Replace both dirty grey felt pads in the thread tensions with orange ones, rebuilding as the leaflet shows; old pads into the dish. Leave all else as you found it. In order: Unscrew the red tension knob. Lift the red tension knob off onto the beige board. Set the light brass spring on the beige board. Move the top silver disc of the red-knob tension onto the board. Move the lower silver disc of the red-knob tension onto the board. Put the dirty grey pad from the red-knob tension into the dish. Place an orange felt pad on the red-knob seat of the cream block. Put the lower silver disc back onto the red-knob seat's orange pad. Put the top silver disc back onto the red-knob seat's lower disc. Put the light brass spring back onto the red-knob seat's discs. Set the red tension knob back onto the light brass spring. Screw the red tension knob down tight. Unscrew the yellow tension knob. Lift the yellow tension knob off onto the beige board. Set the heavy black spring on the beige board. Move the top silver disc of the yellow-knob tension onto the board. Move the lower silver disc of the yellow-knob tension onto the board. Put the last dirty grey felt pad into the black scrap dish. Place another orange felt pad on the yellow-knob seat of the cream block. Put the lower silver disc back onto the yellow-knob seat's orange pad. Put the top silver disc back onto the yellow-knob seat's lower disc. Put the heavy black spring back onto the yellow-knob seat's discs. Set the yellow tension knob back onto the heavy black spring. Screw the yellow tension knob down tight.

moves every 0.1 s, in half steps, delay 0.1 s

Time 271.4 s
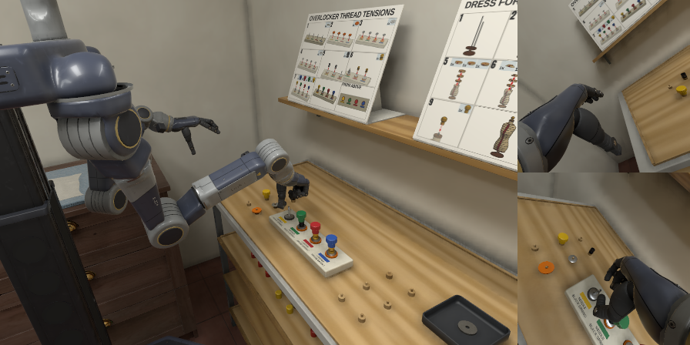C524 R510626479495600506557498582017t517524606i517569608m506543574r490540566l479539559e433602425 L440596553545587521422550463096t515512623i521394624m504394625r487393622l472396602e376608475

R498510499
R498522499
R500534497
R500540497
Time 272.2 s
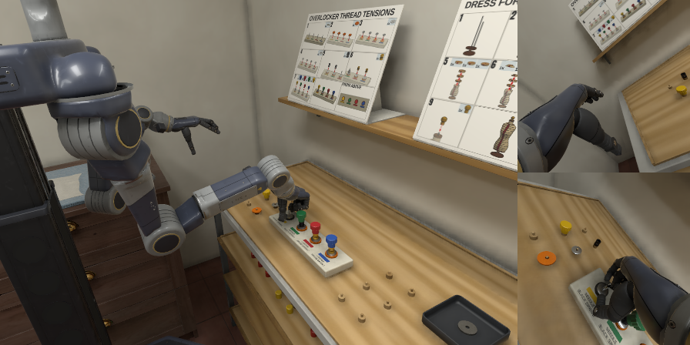C524 R510637478495600507557498582017t517524606i517569608m506543574r490540566l479539559e432604421 L440596553545587521422550463096t515512623i521394624m504394625r487393622l472396602e376608475

hold
R498500499
R498500499
hold
Rt500504500i500496500
Rt500505500i500495500
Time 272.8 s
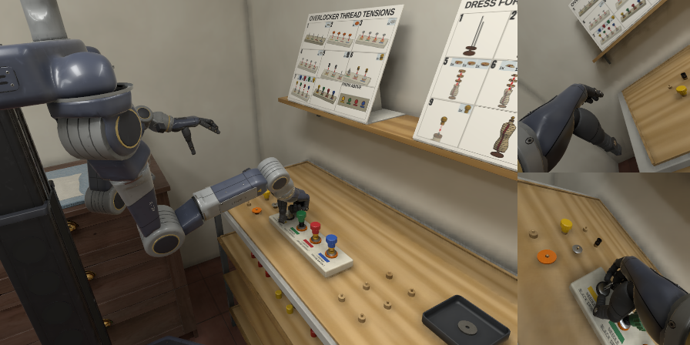C524 R510638479495600507557497582016t517525606i517569608m506543574r490540566l479539559e432604420 L440596553545587521422550463096t515512623i521394624m504394625r487393622l472396602e376608475

Ri500495500
Rt500498500i501495500
Ri501495500
Rt500500499i500499499
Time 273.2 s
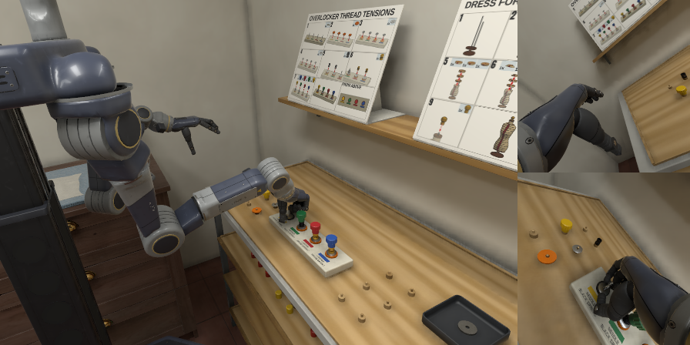C524 R510638479495600507557497582012t517526607i518563608m507543574r490540566l479539559e432604420 L440596553545587521422550463096t515512623i521394624m504394625r487393622l472396602e376608475

Rt500504499i500497498m500500499r500500499l500500499
Rt500505499i500497498m500500497r500500497l500500498
Rt501505499i501495498l500500497
Rt501506498i501493497m500500497r500500497
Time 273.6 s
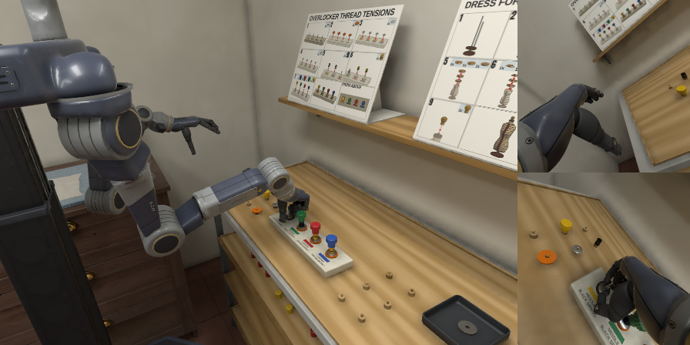C524 R510638479495600507557497582010t517528606i518563608m507543571r490540563l479539558e432604420 L440596553545587521422550463096t515512623i521394624m504394625r487393622l472396602e376608475

Rt501506498i502492497m500500497r500500497l501501497
R498500499500498500500t500507497i501491496m500500497
Ri502490496m500500497r500500497l501501498
Rt500508496m500500497l500500498
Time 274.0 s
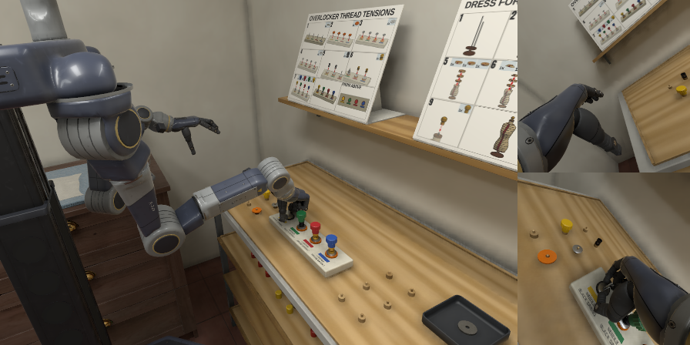C524 R510638479495600507556498583010t517529607i518563608m507543568r490540560l479540555e432604420 L440596553545587521422550463096t515512623i521394624m504394625r487393622l472396602e376608475

Ri502489495m500500497r500501498l500500498
hold
Rm500501498r500501498l500501498
R500496497
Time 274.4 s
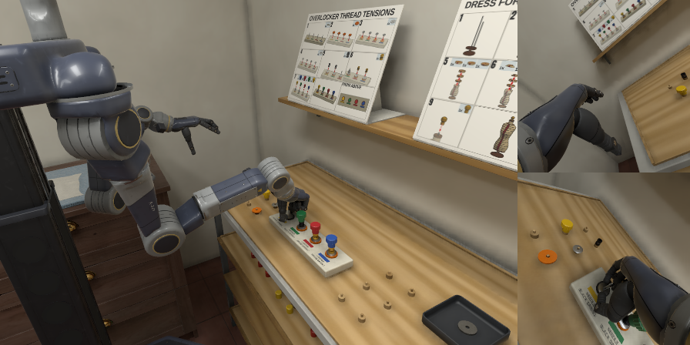C524 R510638479495600507556497583010t517529607i518563608m507544565r490541558l479540553e432604420 L440596553545587521422550463096t515512623i521394624m504394625r487393622l472396602e376608475

R500490497
R500480500t500509496m500501498r499501499l500501499
R498470499
R500460497
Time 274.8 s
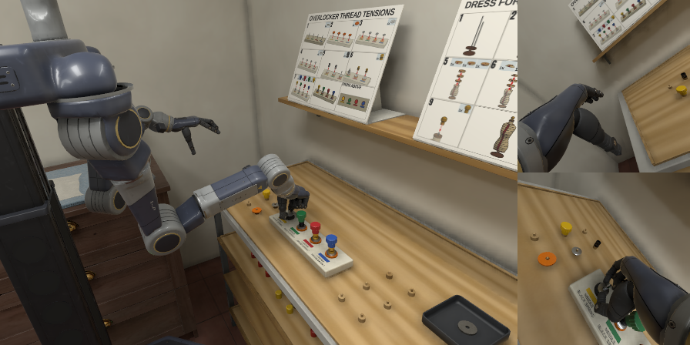C524 R510634479495600507556497583010t517529607i518563609m507545563r490542557l478542551e432604421 L440596553545587521422550463096t515512623i521394624m504394625r487393622l472396602e376608475

R500450497i502489494r500502499
R495454512
R487470534500498500500
R479492555e493488526
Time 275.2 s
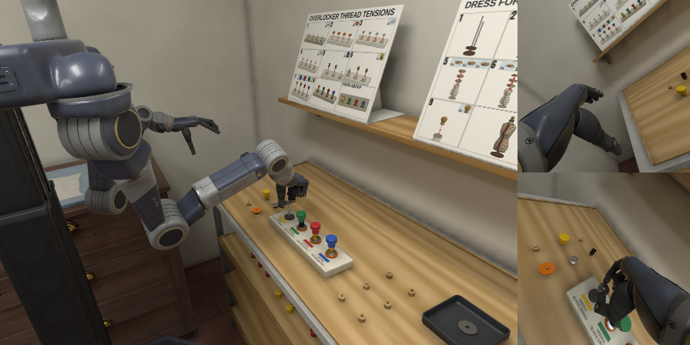C524 R508625482495600507556497583011t517529607i518563608m507545562r490543556l478542551e434602425 L440596553545587521422550463096t515512623i521394624m504394625r487393622l472396602e376608475

R472512569500496500500e489488525
R470526575500494500500
R471534573
R476532561501496498500
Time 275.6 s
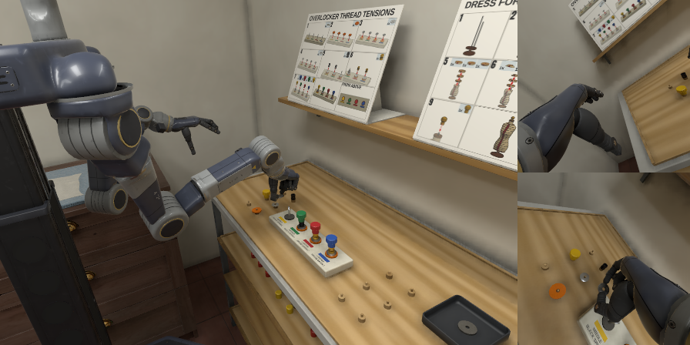C524 R503629496494600506553498585011t517529607i518563608m507545562r490543556l478542551e432600429 L440596553545587521422550463096t515512623i521394624m504394625r487393622l472396602e376608475

R482526545501496498500
R488518526500496500500
R494510510
R499504502
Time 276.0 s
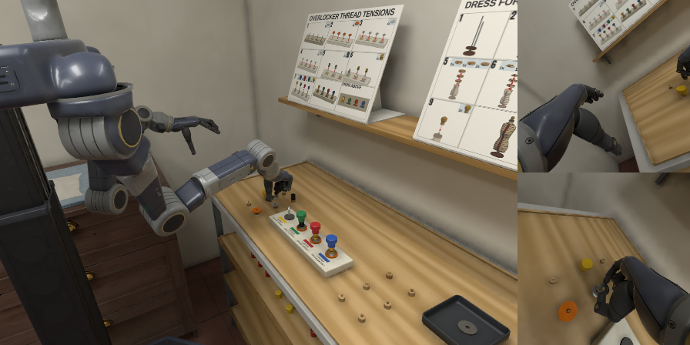C524 R500635506494600505551498586011t517529607i518563608m507545562r490543556l478542551e432598432 L440596553545587521422550463096t515512623i521394624m504394625r487393622l472396602e376608475

hold
hold
hold
R498514499501500498500
R500530500
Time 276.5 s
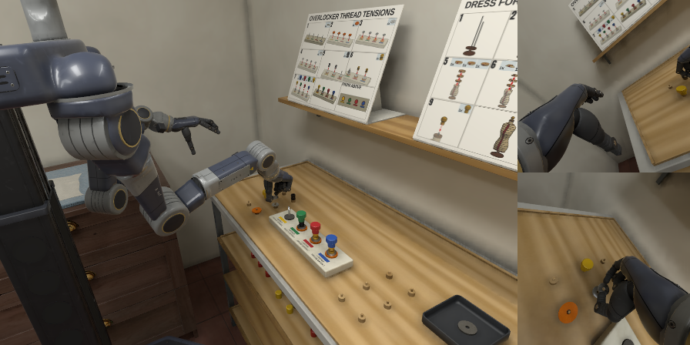C524 R500635506494600506551498586011t517529607i518563608m507545562r490543556l478542551e432598432 L440596553545587521422550463096t515512623i521394624m504394625r487393622l472396602e376608475

R500530497
R500520497
R498508499
R498502499
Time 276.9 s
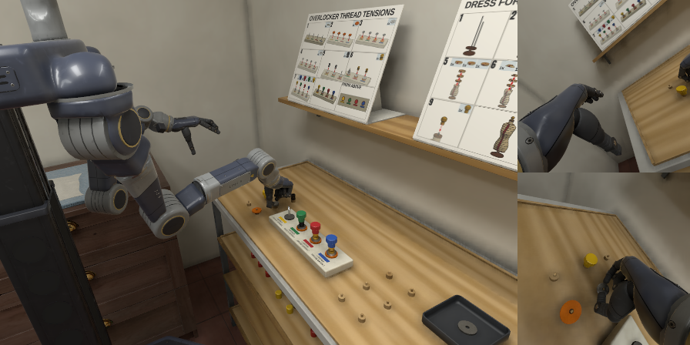C524 R500641506495600506551497586011t517529607i518563608m507545562r490543556l478542551e432599430 L440596553545587521422550463096t515512623i521394624m504394625r487393622l472396602e376608475

hold
hold
Rt500507496i502492496
R498498499t500502499i501497499
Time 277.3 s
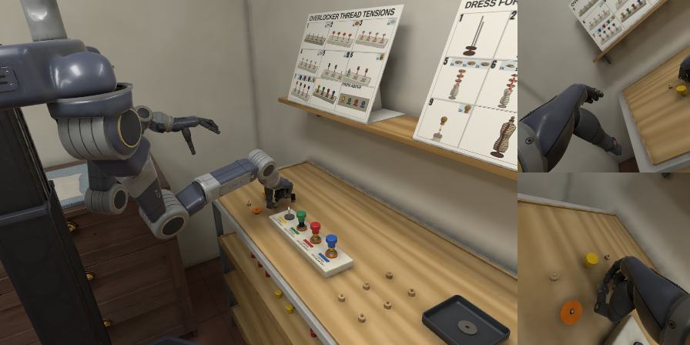C524 R500642506495600506551497586011t517529607i518563608m507545562r490543556l478542551e432599430 L440596553545587521422550463096t515512623i521394624m504394625r487393622l472396602e376608475

Rt500499500i500501500
Rt500497500i499502500
Rt500496500i499504500
Rt499492500i499509499m500499503r500498502l500499502
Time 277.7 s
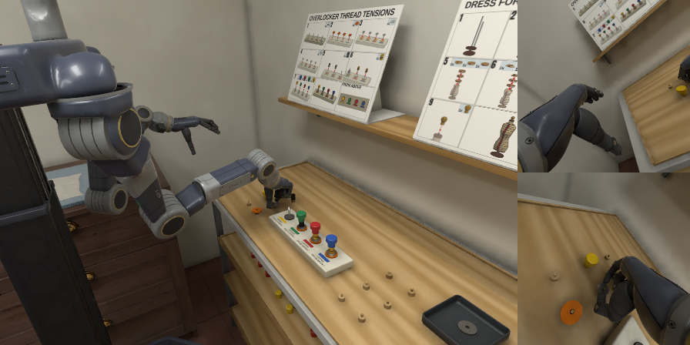C524 R500642506495600506551497586012t517528607i518564608m507545562r490543556l478542551e432599430 L440596553545587521422550463096t515512623i521394624m504394625r487393622l472396602e376608475

Rt499494500m500498507r500499503l500499503
Rt499497499m500499508r500498506l501497504
Rm500499507l501499505
R500496497m500500505
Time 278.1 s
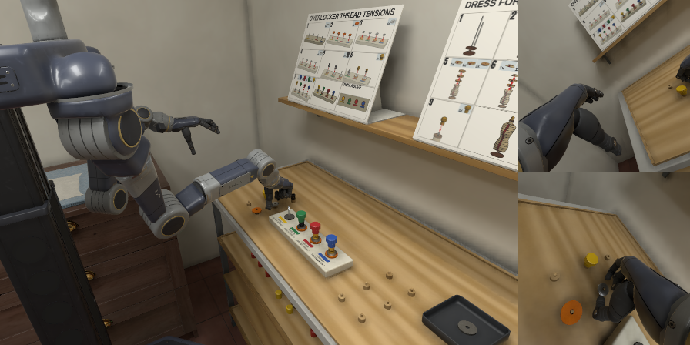C524 R500641506495600506551497586022t516521607i517572607m507543568r490542559l478540554e432599430 L440596553545587521422550463096t515512623i521394624m504394625r487393622l472396602e376608475

R500494497r500500502l500500503
R500488497m500500502r500500502
R498478499r500500502l500500502
R503470487r500500502
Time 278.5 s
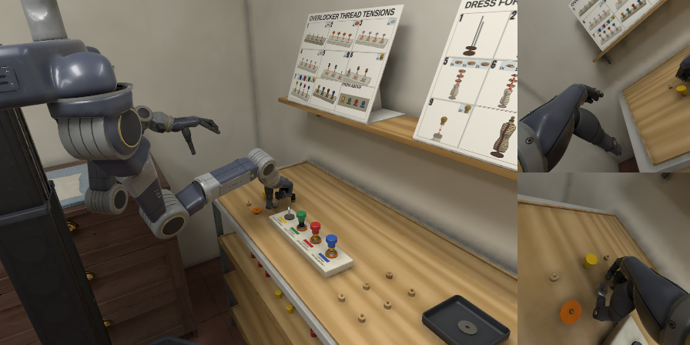C524 R500640506495600506551497586022t516521606i517573607m507543574r490541563l478539558e432599431 L440596553545587521422550463096t515512623i521394624m504394625r487393622l472396602e376608475

R510464467500502500500r500500502e497500500
R517460446500504500500
R522456432500504500500r500499501
R525458422500504500500
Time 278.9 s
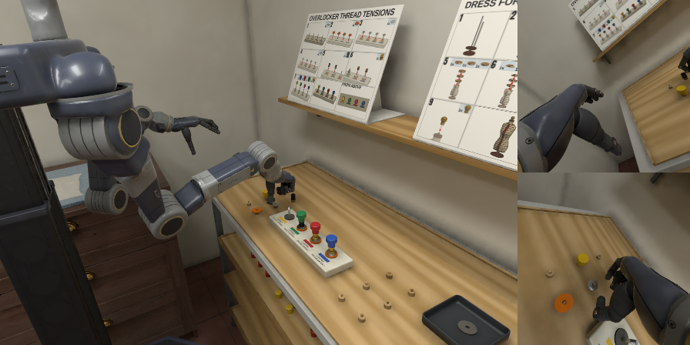C524 R502633500495600506552497585022t516521606i517573607m507543574r490541565l478540559e432599430 L440596553545587521422550463096t515512623i521394624m504394625r487393622l472396602e376608475

R525462422500504503500
R522476432499506502500
R517492446500506500500
R512502465
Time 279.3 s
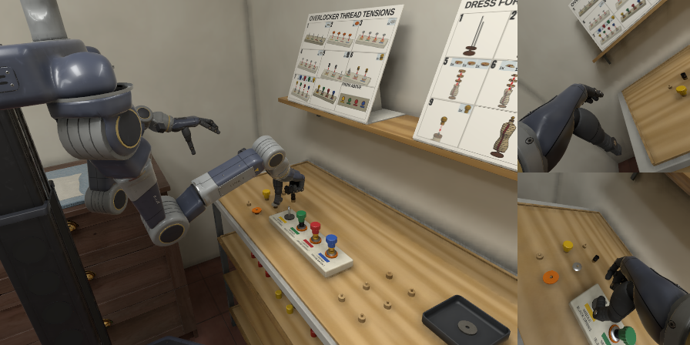C524 R508625483495600507555497583022t516521606i517573607m507543574r490540566l478540559e433602425 L440596553545587521422550463096t515512623i521394624m504394625r487393622l472396602e376608475

R504504483
R501504493
hold
hold
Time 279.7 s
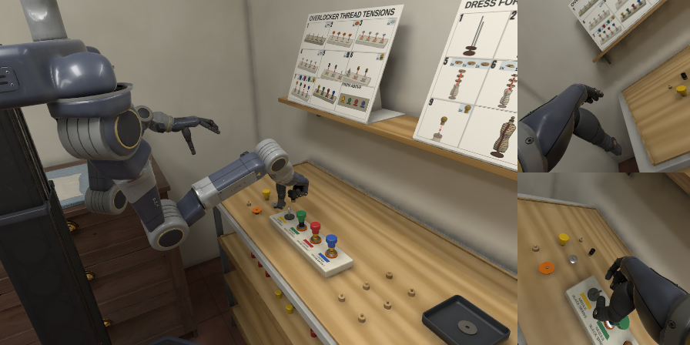C524 R509626479495600507556497582022t516521606i517573607m507543574r490540566l478540559e434602423 L440596553545587521422550463096t515512623i521394624m504394625r487393622l472396602e376608475

R498500499
R498510499
R498524499
R498536499500502500500e491504492
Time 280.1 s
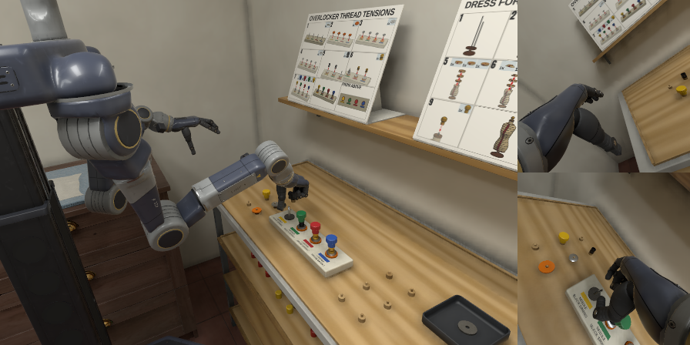C524 R509628479495600507556497583022t516521606i517573607m507543574r490540566l478540559e433603423 L440596553545587521422550463096t515512623i521394624m504394625r487393622l472396602e376608475

R498544499e491504492
R498540499500500500500
R498530499
R500520497
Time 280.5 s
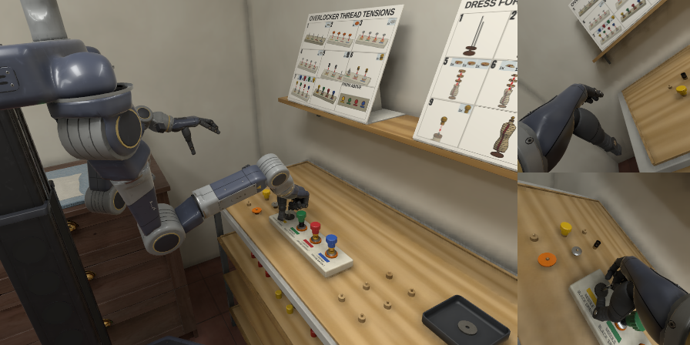C524 R509636479495600507557498582022t516521606i517573607m507543574r490540566l478540559e432604421 L440596553545587521422550463096t515512623i521394624m504394625r487393622l472396602e376608475

R498510499
R498504499
hold
hold
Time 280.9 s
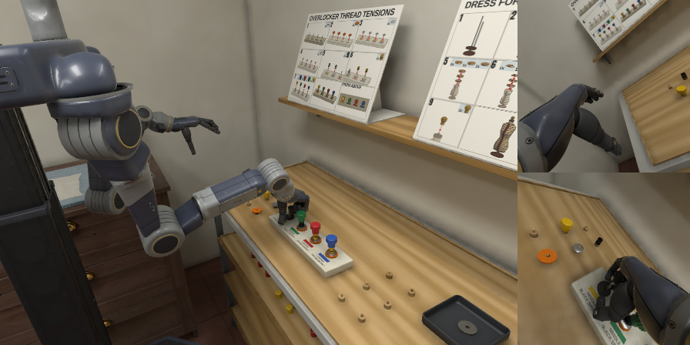C524 R509639479495600507557497582022t516521606i517573607m507543574r490540566l478540559e432604420 L440596553545587521422550463096t515512623i521394624m504394625r487393622l472396602e376608475

Rt501504500i500496500
Rt501505500i500495500
R498498499500498500500
Ri500495500
Ri500495500
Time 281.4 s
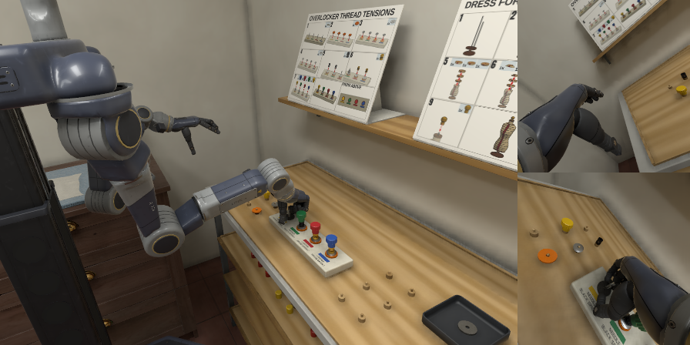C524 R509639479495600506556498583015t517526606i517567608m507543574r490540566l478540559e432604420 L440596553545587521422550463096t515512623i521394624m504394625r487393622l472396602e376608475

Rt500502500i500498500
Rt500502499i501497499m500500499r500500499
R498500499500498500500m500500498r500500498l501500499
Rt501505498i501495498m500500497l501500498
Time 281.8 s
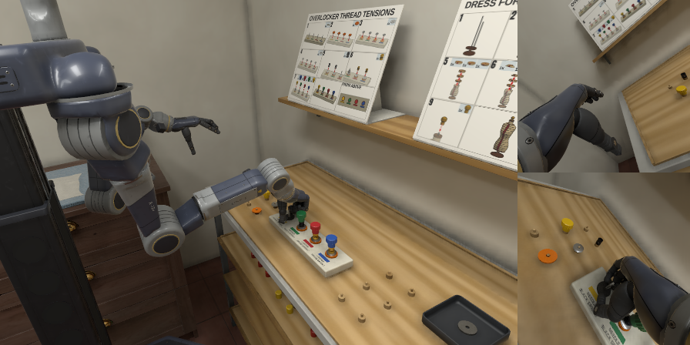C524 R509639479495600506556498583014t517526607i518566608m507543574r490540566l478540559e432604420 L440596553545587521422550463096t515512623i521394624m504394625r487393622l472396602e376608475

Rt500505498i500494498m500500497r500500497
Rt500506498i501493498m500500497l500500498
Rt500507497r500501498l500500498
Ri501492497m500500498r500501498
